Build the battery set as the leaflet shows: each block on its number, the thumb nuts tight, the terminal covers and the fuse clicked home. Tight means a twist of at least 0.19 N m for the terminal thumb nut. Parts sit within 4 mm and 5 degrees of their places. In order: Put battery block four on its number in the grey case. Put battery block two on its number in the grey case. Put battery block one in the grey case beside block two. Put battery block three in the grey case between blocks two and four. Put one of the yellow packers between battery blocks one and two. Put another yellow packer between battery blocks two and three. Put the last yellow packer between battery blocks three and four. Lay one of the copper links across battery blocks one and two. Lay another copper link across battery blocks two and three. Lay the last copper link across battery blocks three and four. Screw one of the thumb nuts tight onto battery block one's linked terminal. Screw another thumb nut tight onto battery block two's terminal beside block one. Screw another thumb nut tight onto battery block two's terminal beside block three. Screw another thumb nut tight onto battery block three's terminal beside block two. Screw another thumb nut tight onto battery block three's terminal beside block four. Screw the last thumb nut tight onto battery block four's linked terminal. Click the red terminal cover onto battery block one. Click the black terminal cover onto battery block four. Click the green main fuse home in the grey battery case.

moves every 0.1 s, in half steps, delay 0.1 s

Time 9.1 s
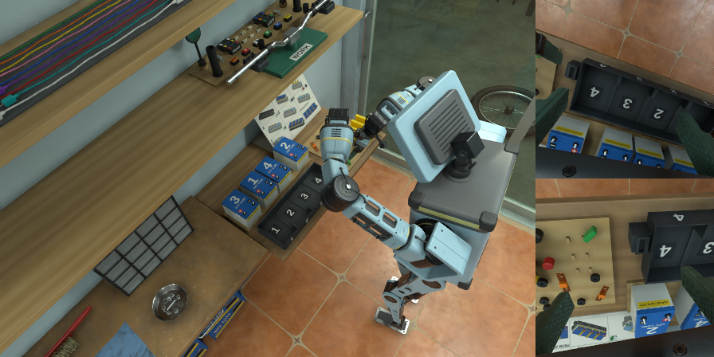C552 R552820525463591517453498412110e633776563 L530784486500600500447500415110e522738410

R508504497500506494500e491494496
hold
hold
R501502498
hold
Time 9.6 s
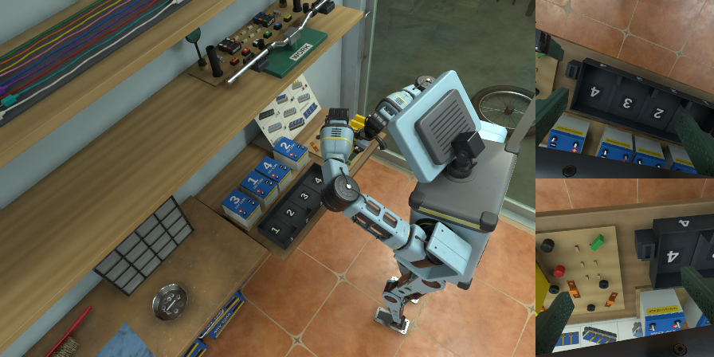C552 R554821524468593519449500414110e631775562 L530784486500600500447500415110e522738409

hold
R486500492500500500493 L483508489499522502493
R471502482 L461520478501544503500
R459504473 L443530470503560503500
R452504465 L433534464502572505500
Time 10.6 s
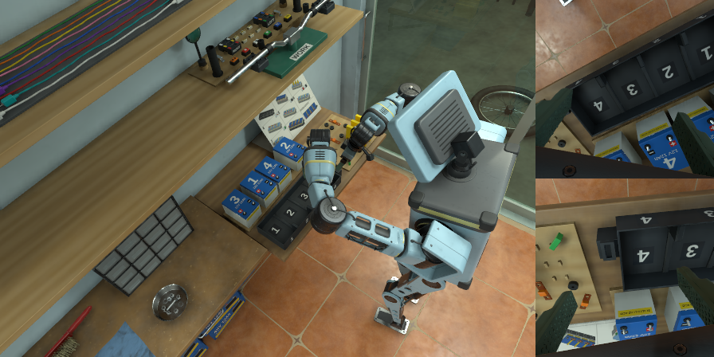C552 R537822511468593519448500415103e610775553 L507795474495600504401495491103e511749395

R450504447 L431540472496588509500e484532470
R451500446 L434538476495586511500e486530475
R453500444 L439536480495586511500e489526478
R453504444 L442540483494586510500e491528485
R453500444 L442536487493586512500e494524489
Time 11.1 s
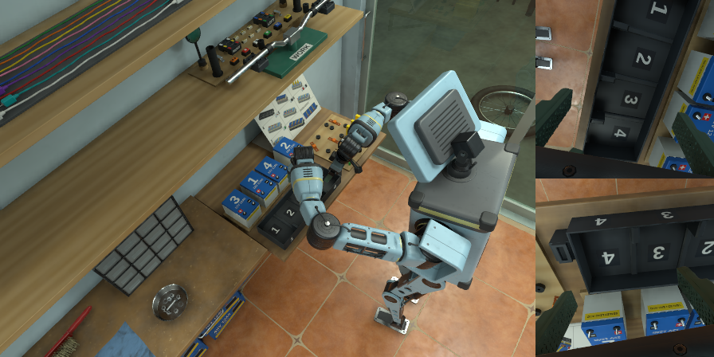C552 R523823496469593519448500415103e594775540 L489807467490599506427489567103e506758387

R456502443 L448538496493586512500e494524498
R457502441 L454540503491586511500e496524505
R457500441 L460538514490586513500e498522516
R459500442 L469536528490584513500e501522529
R463502448 L489536554491578511500e506520550
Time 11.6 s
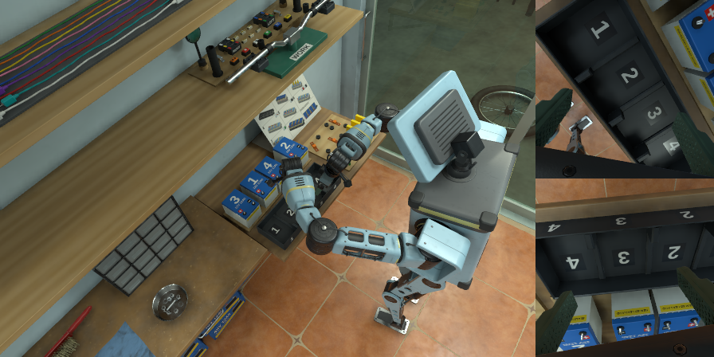C552 R510823481469593519448500415103e582775524 L475817467485599509500491600103e505765388

R467500454 L506532571491570511500e512516565
R472500463 L515520569494548510500
R480498470 L518508552498526506500
R490500481 L513504527499510502500
R496500494502500501500
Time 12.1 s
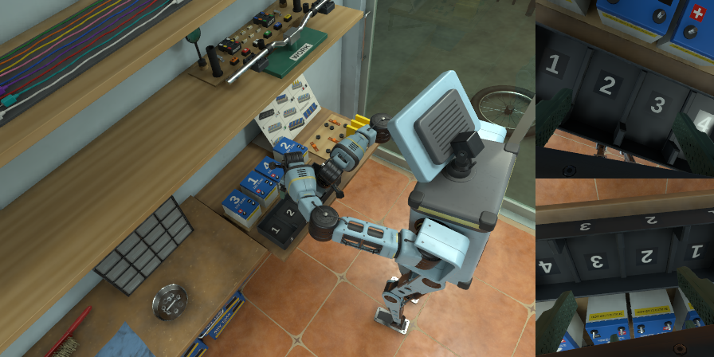C552 R502824469469593519448500415103e576775511 L476824482482598511551500586103e508769402

hold
L499500502
hold
hold
B501500500
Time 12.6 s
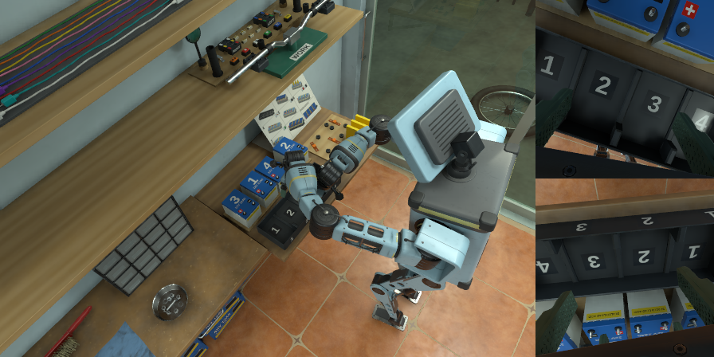C552 R502824468468593520448501415103e575775509 L476824483482598511552500586103e508769403

B508500497
B520499492
B534498487
B547497483
L493506506 B555497480
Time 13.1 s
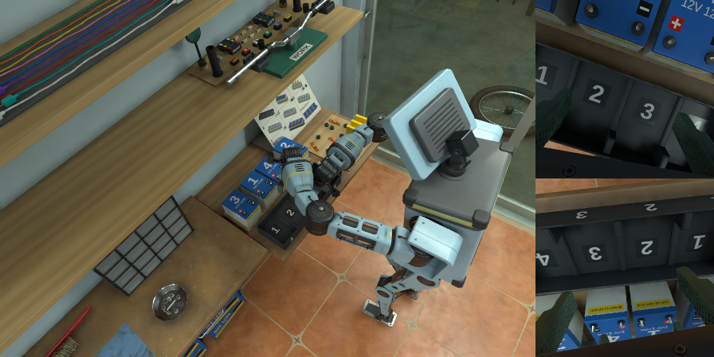C552 R497823474468592521446501416103e570775515 L472823490482598512553500585103e501769410

B559497478
B559497478
B555497479
B547497482
B537498486
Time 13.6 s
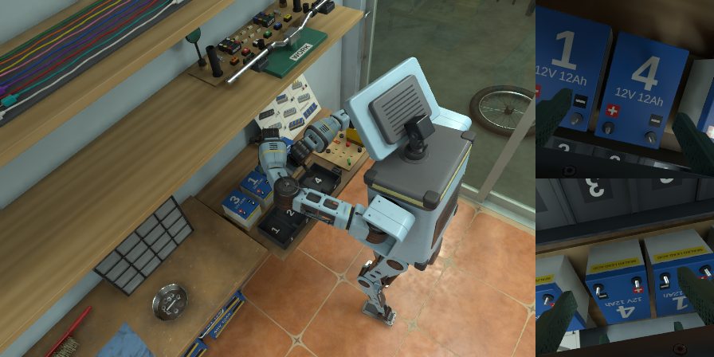C552 R475824504471593523439500420103e553775537 L451824522483598513560500580103e475769438

B523499491
B509500496
hold
hold
hold
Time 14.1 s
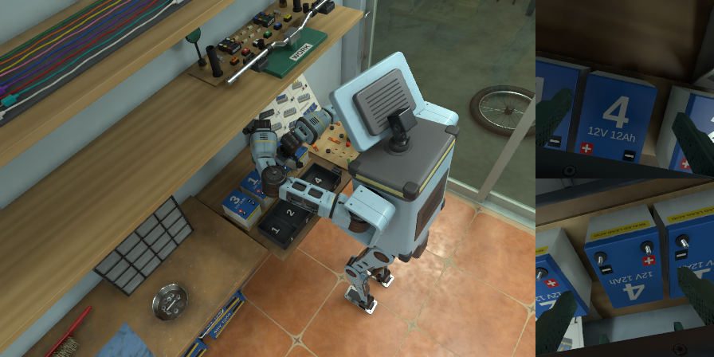C552 R468824515471593524437500422103e547775546 L445824533484598513562500578103e466769449

hold
hold
hold
hold
hold
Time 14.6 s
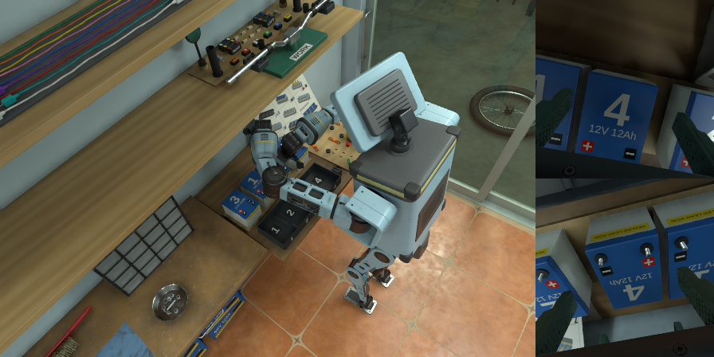C552 R468824514471593524437500422103e547775546 L445824533484598513562500578103e467769449

hold
R497516503 L497516501
R494534504 L495530502
R492552503500498500500 L494548504
R491560505 L491554505
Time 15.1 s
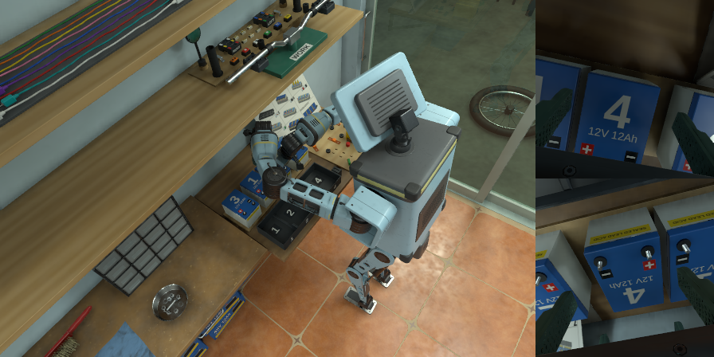C552 R468827515471593524437500422103e547777546 L445827533484598513562500578103e467771449

R493552506 L494548504
R498534504 L497532501
R500516500 L500516500
hold
R500500500 L500500500
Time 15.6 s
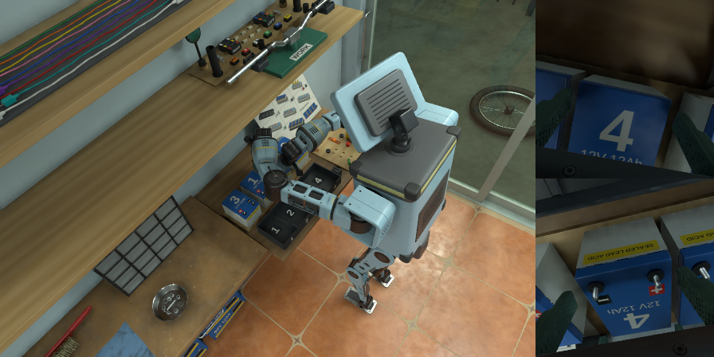C552 R467838516471593524438501422103e547784545 L444838534484598513562500578103e467777451

hold
R500502500 L500502500
R500510500497500501500 L502508501
R503518499 L503516499498500499500
R502522501 L501522498
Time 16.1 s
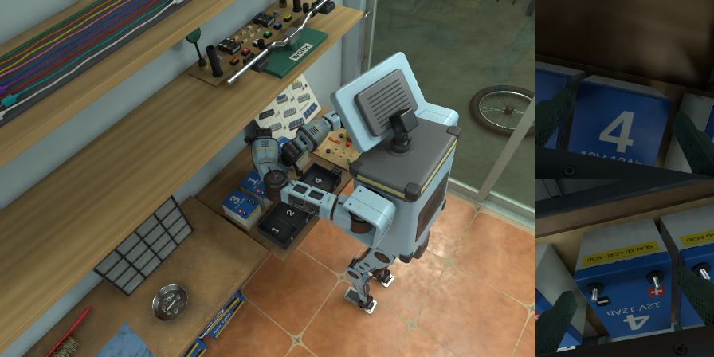C552 R467839516471593523438500422103e547784545 L444838534484598513562500578103e467777451

R500522500 L500522500
R500520500 L500522500
R500520500e499502497 L500518500
R500512500 L500512500
hold
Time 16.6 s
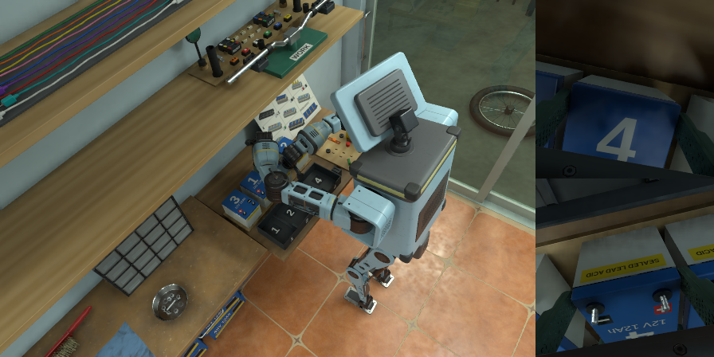C552 R467845516471593523438500422103e547787545 L444844533484598512562500578103e467780451

hold
hold
R500500500500500500460 L500500500500500500460
R500500500500500500460 L500500500500500500460
R500500500500500500460 L500500500500500500460
R502500501500500500490 L502500501500500500490
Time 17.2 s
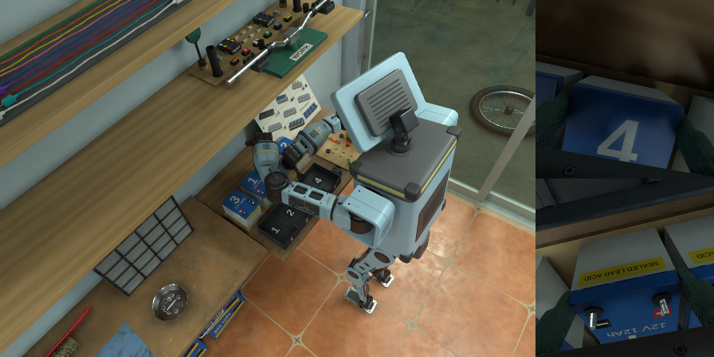C552 R467846515470593523438499422099e547787545 L444845533484598512562500578099e467780451

R502494501500500500490 L502492501500500500490
R502484501500500500490 L502482501500500500490
R502466501 L501464503e498476499
R502444501 L501442503e501464498
R500434500 L502430501e503462497
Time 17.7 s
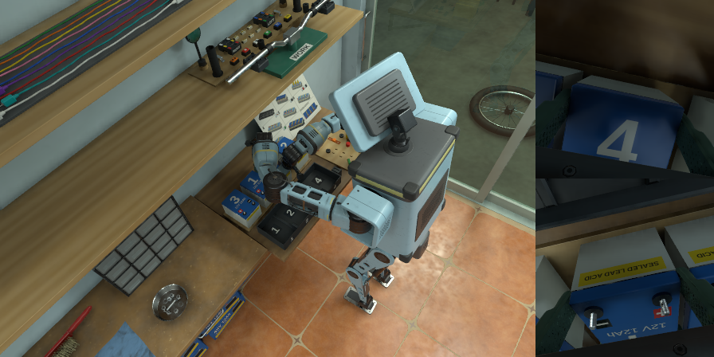C552 R467845516471593522438499422099e547787546 L444844533485598512562500578099e467780451

R506436496 L505430498
R507460494 L506458496
hold
L501488498
L503486499502500501500
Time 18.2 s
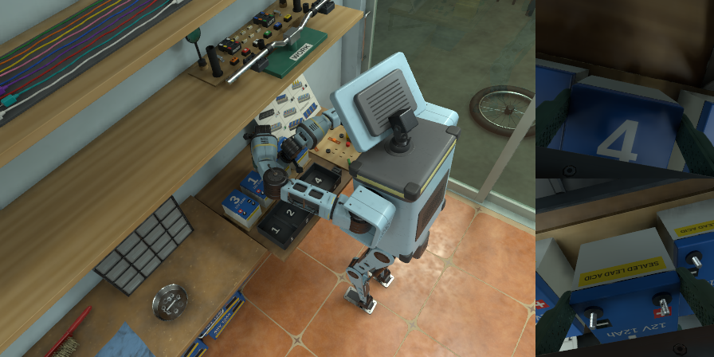C552 R467834516471593522438499422099e547781546 L444833534484598512562500578099e467774451

R506488496502500501500
R508480497 L505476498
R506464496 L505460498
R506438496 L504434500
R510416496 L507412499
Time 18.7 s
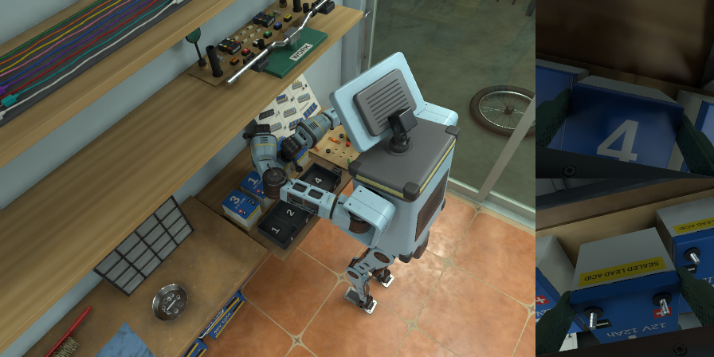C552 R466832516471593523438500422099e547780546 L443831534485598512562500578099e467773451

R528414490 L525408491
R555428481e515464526 L552422482e496458479
R580452474e522476537 L577446475e492466471
R594474469e524488538 L591470472e490476472
R600488467500502500500e522494535 L596482470500502500500e493482475
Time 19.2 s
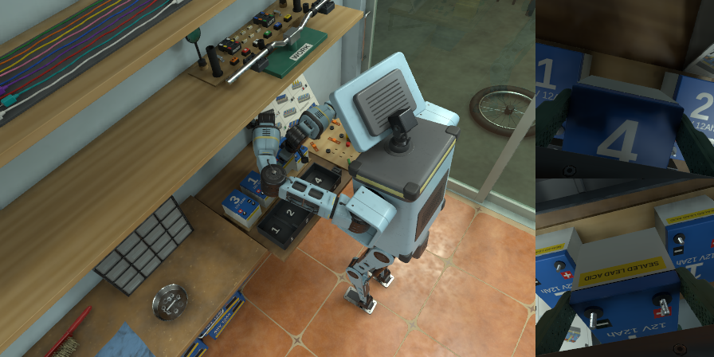C552 R476814513470593523438499422099e550771551 L453814531484598513562500578099e466763446

R600492467e520498530 L597486468e495484481
R600490467e518492525 L597484468e499482487
R600492467e518470520 L597486468500502500500e500482494
R596492470501502498500e516464515 L594486469e503484499
R594492471e514460508 L592484470e507482505
